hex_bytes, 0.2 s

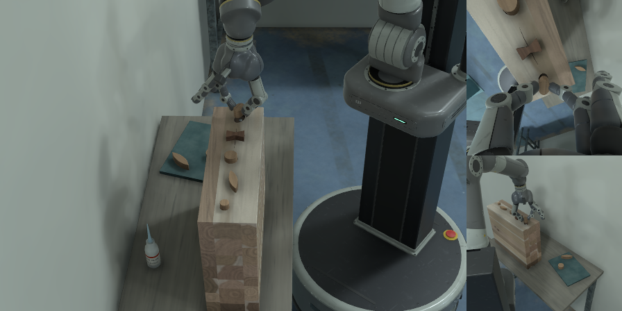R -31 1082 1376, -4 100 2, -85 -5 53, 16, tips 0 -21 175, 30 103 173, 0 18 177, -30 94 176. Base. Camera 1444, -3 67 74, 100 4 0

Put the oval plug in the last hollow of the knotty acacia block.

7FF7FC8598007FD81EFE3800800800800800800800800800800800800800800800
